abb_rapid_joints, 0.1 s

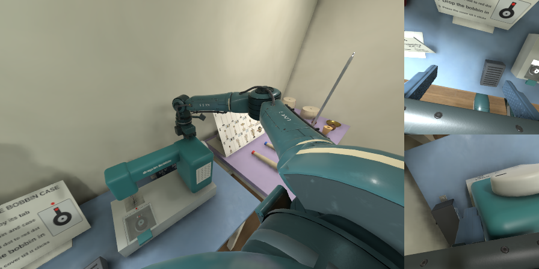R joints 92 44 -103 75 -82 84 124, 534 -304 193, -10 0 -100, -99 8 10, 0. L joints 101 62 -91 107 98 -97 45, 436 299 316, 0 0 -100, 0 -100 0, 110. Torso joints 397. Base. Head -38 36. Camera 102 -54 620, 64 -50 -59, -62 -79 0
T_ROB_R: MoveAbsJ [92.4,44.5,-103.5,74.6,-82.3,83.6,123.5], vmax, fine, tool0;
T_ROB_R: g_MoveTo 0.0;
T_ROB_L: MoveAbsJ [101.4,62.3,-90.7,106.7,97.8,-97.5,44.9], vmax, fine, tool0;
T_ROB_L: g_MoveTo 110.0;
Set_torso [396.8];
Set_base [0.0,0.0,0.0];
Set_head [-38.0,36.0];

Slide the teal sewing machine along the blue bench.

T_ROB_R: MoveAbsJ [92.9,47.7,-103.9,79.2,-82.5,84.3,126.9], vmax, fine, tool0;
T_ROB_R: g_MoveTo 0.4;
T_ROB_L: MoveAbsJ [101.6,62.6,-90.6,107.3,97.9,-97.5,45.2], vmax, fine, tool0;
Set_base [-0.1,0.0,0.0];
